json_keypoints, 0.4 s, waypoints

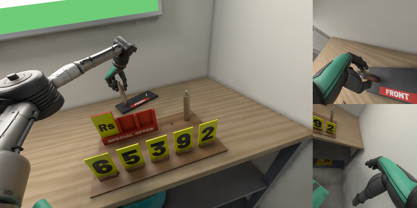R 248 -291 274, 0 -1 -100, 99 17 0, 96, tips 15 -12 123, 21 106 124, 4 106 125, -13 107 122, -28 104 102. L 610 522 119, 3 -3 -100, 16 -99 3, 31, tips 15 -24 124, 23 -69 126, 6 -70 125, -10 -40 66, -21 -40 59. Base. Head 30 18. Camera 210 47 361, 70 48 -53, 48 -87 -14
{"right": {"points": [248.5, -290.5, 394.1, 191.2, -301.0, 274.2, 305.6, -281.3, 274.0], "thumb": [15.0, -12.0, 123.1], "index": [21.1, 105.7, 124.2], "middle": [4.0, 106.3, 125.3], "ring": [-12.5, 106.7, 121.6], "little": [-28.1, 104.4, 102.2]}, "left": {"points": [606.0, 525.4, 238.4, 614.3, 497.2, 119.3, 605.9, 547.5, 117.8], "thumb": [15.0, -23.6, 124.2], "index": [23.4, -69.5, 125.6], "middle": [6.2, -69.7, 124.9], "ring": [-9.8, -40.1, 66.2], "little": [-21.2, -39.5, 59.1]}, "base": [0.0, 0.0, 0.000], "head": [0.523, 0.314]}

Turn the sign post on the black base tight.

{"right": {"points": [248.5, -290.6, 394.3, 191.1, -300.9, 274.4, 305.5, -281.3, 274.1]}, "left": {"points": [605.4, 521.9, 235.7, 624.9, 499.7, 116.6, 592.7, 539.5, 114.9], "thumb": [14.9, -23.7, 124.2], "index": [23.4, -69.4, 125.7], "middle": [6.2, -68.9, 124.9], "ring": [-9.9, -39.8, 66.2], "little": [-20.8, -39.6, 59.3]}, "base": [0.1, 0.0, 0.000]}
